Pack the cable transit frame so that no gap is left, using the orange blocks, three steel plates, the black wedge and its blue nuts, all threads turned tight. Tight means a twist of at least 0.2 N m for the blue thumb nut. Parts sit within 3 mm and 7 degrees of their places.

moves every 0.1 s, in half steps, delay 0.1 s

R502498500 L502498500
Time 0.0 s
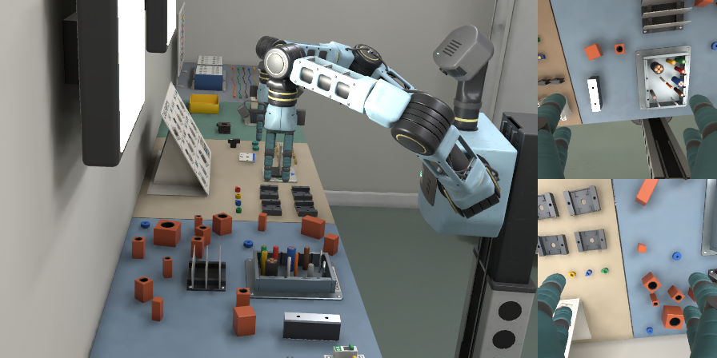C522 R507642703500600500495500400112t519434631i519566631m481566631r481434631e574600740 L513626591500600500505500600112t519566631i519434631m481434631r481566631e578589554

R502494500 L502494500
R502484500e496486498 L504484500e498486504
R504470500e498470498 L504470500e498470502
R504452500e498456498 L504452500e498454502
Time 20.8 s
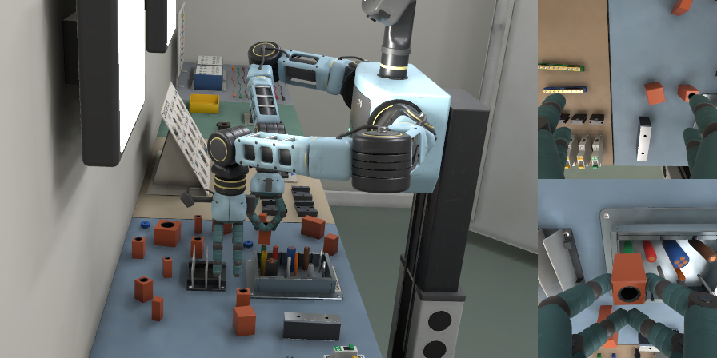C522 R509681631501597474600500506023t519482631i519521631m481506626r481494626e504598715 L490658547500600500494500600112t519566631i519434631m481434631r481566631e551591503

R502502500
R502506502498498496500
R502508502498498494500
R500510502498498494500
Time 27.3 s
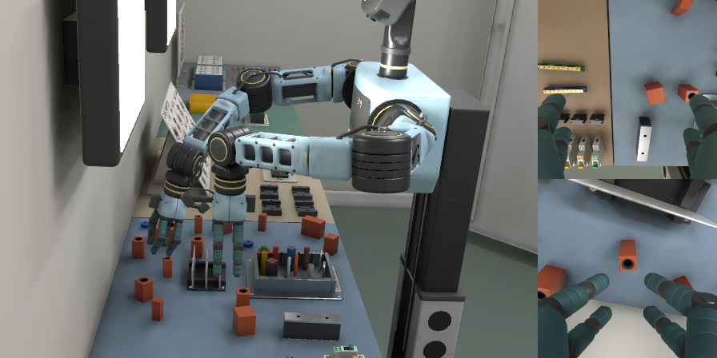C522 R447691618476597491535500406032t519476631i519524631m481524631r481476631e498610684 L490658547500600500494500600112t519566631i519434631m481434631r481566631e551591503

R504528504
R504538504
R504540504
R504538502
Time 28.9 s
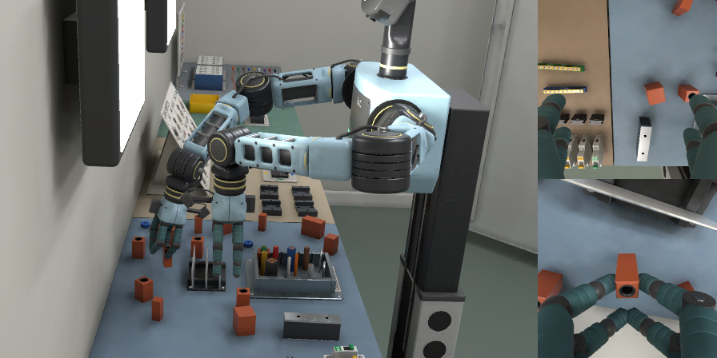C522 R447692618475596491535500406013t519485630i519515630m481506627r481495627e498612683 L490658547500600500494500600112t519566631i519434631m481434631r481566631e551591503

R576418507500466498500e498442558
R616448509500450498500e502452564
R642474511500438498500 L504498502500500500500
R658490510500430498500
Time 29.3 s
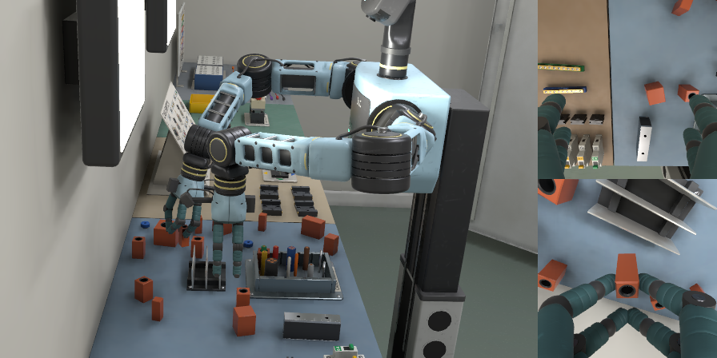C522 R460680618477596486553500415013t519485630i519515630m481506627r481495627e498602692 L490658547500600500494500600112t519566631i519434631m481434631r481566631e551591503

R666498510500426498500
R666500510500426498500e510486539
R666500510500426498500
R666500510500426498500
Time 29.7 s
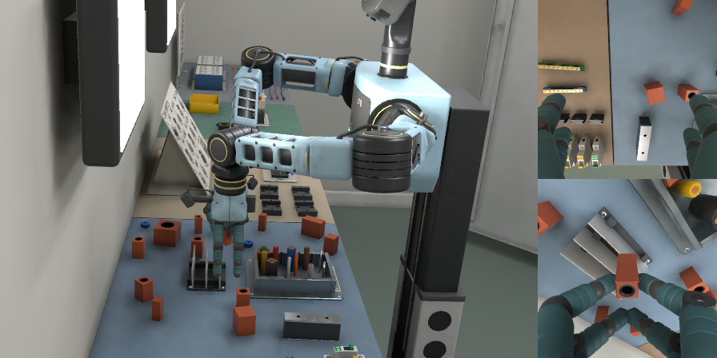C522 R487679620484596478583501444013t519485630i519515630m481506627r481495627e500599702 L490658547500600500494500600112t519566631i519434631m481434631r481566631e551590503

R666500510502426498500
R666500510502426498500e499498490
R660502510500430498500e495498480
R630508508500442498500
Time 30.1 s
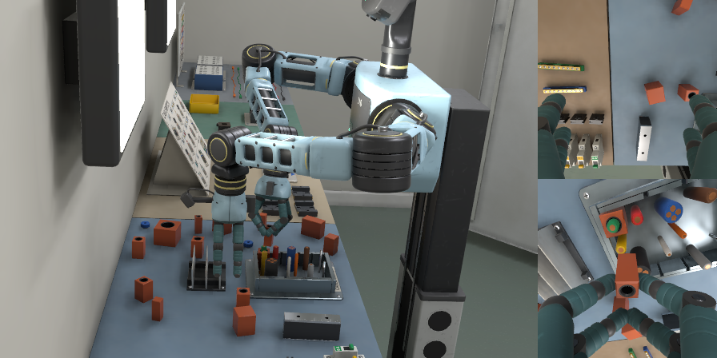C522 R514679621494597475598501482013t519485630i519515630m481506627r481495627e500598704 L490658547500600500494500600112t519566631i519434631m481434631r481566631e551590503

R594512506500458498500
R554512503
R526506504500490498500
hold
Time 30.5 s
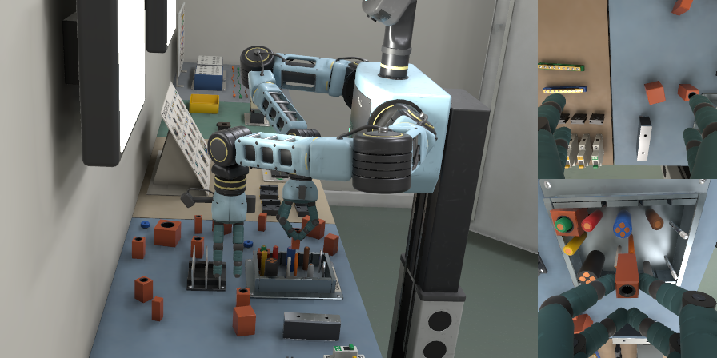C522 R529681621501597474600501505013t519485630i519515630m481506627r481495627e499599700 L490658547500600500494500600112t519566631i519434631m481434631r481566631e551591503

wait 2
L502498502
hold
R502502502
R502506502
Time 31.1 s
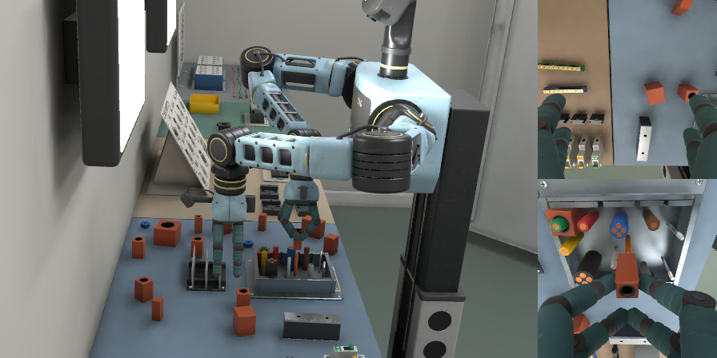C522 R529681622501597474600500506013t519485630i519515630m481506627r481495627e499599700 L490658547500600500494500600112t519566631i519434631m481434631r481566631e551591503

R504508504
R504510504
R504510504498498500500
R504512502
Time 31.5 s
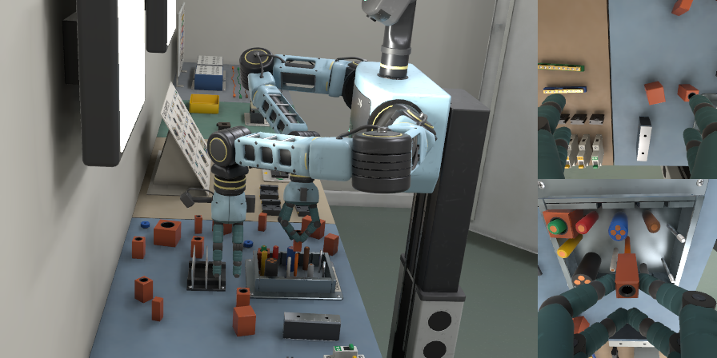C522 R530683622502597474600500506013t519485630i519515630m481506627r481495627e499600700 L490658547500600500494500600112t519566631i519434631m481434631r481566631e551591503

R504512502
R502512502500500500500
R502512502
R502514502
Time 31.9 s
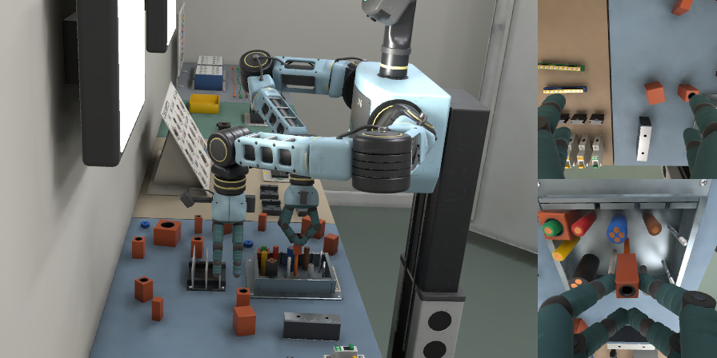C522 R530685622502596474600500506013t519485630i519515630m481506627r481495627e499601700 L490658547500600500494500600112t519566631i519434631m481434631r481566631e551591503

R504514502
R502514502
R502512502
R502512502
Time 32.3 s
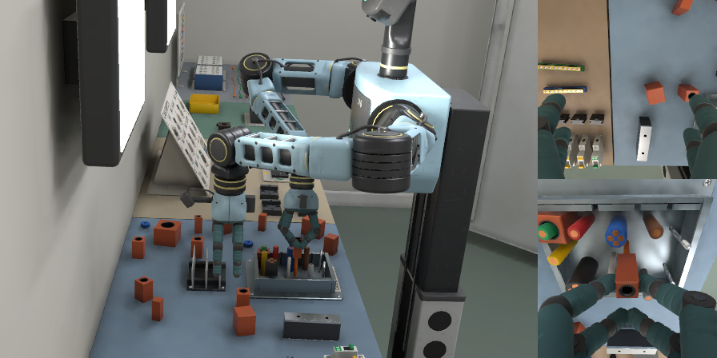C522 R530687622502596474600500506013t519485630i519515630m481506627r481495627e499603699 L490658547500600500494500600112t519566631i519434631m481434631r481566631e551591503

R502512502
R502514502e498500494
R502514502e498500494
R502512502e500506496
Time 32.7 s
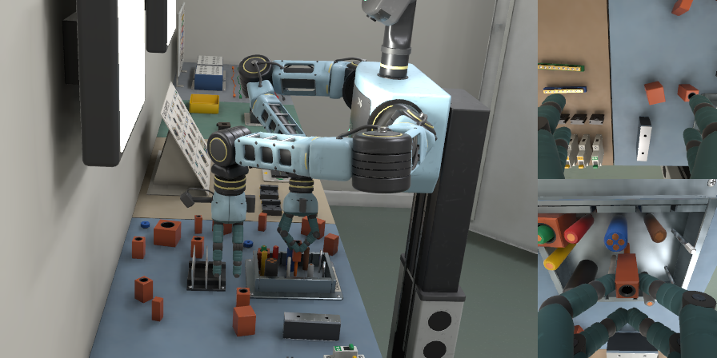C522 R530690622502596474600500506013t519485630i519515630m481506627r481495627e499604699 L490658547500600500494500600112t519566631i519434631m481434631r481566631e551591503

R502512502e500508498
R502512504
R502514504
R502514502
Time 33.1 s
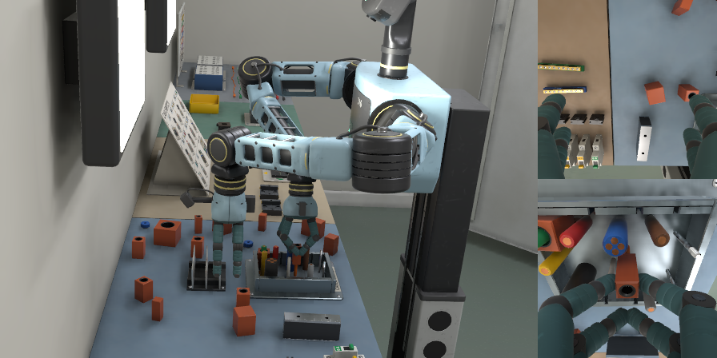C522 R530692622502596474600500506013t519485630i519515630m481506627r481495627e499605698 L490658547500600500494500600112t519566631i519434631m481434631r481566631e551591503

R502514502
R504512502
R504512502
R502512502
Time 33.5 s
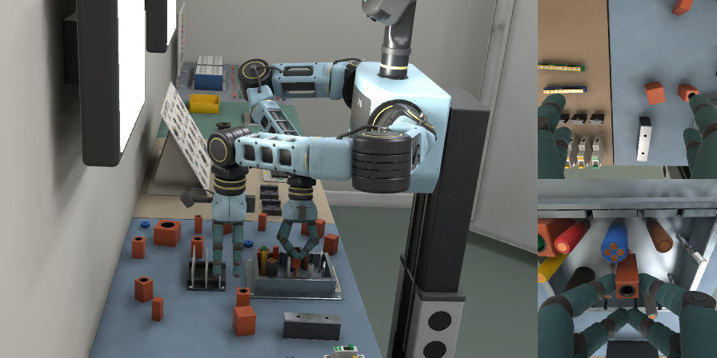C522 R530694622502596474600500506013t518485630i519515630m481506627r481495627e499607698 L490658547500600500494500600112t519566631i519434631m481434631r481566631e551591503

R502514502
R502514502
R502514502
R502512502
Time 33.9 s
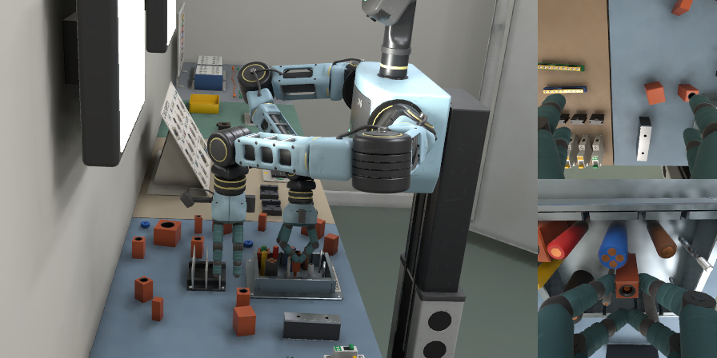C522 R530697622502596474600500506013t518485630i519515630m481506627r481495627e499609698 L490658547500600500494500600112t519566631i519434631m481434631r481566631e551591503

R502512502
R502512502
R502514502
R502514502
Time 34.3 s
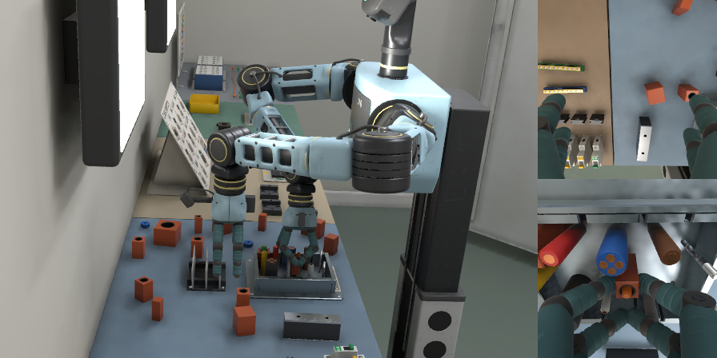C522 R530699622502596474600500506013t518485630i519515630m481506627r481495627e499611697 L490658547500600500494500600112t519566631i519434631m481434631r481566631e551591503

R502510502
R502506502
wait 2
Rt500507498i500487495m500493497r500507497
Rt501500500i500501500m500501500r500501500
R500502502t500498500i500502500m500502500r500498500
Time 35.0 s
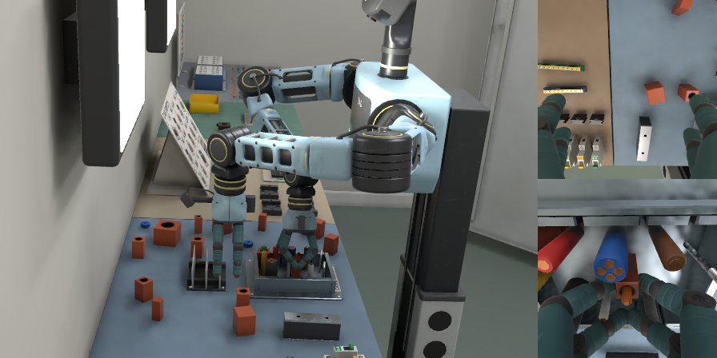C522 R530700622502596474600500506015t519485630i519515630m481506628r481494628e499612697 L490658547500600500494500600112t519566631i519434631m481434631r481566631e551591503

Rt500497500i500503500m500503500r500497500
Ri500502500
Rr500498500
Rt500501500
Rr500499500
